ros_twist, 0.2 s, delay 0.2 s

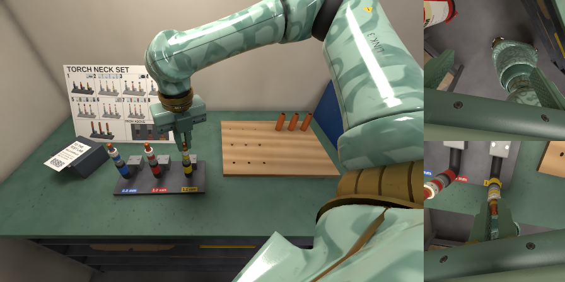R 444 -200 196, 0 0 -100, -27 -96 0, 11. L 383 290 298, 0 0 -100, 0 -100 0, 110. Base. Head -40 44. Camera 156 -53 512, 55 -46 -69, -64 -77 0

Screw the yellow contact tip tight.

right_twist: {linear: {x: 0.000, y: 0.000, z: 0.000}, angular: {x: 0.00, y: 0.00, z: 0.00}}
right_gripper: {position: 0.000}
left_twist: {linear: {x: 0.000, y: 0.000, z: 0.000}, angular: {x: 0.00, y: 0.00, z: 0.00}}
left_gripper: {position: 0.110}
cmd_vel: {linear: {x: 0.000, y: 0.000}, angular: {z: 0.00}}
head: {pan: 0.00, tilt: 0.00}
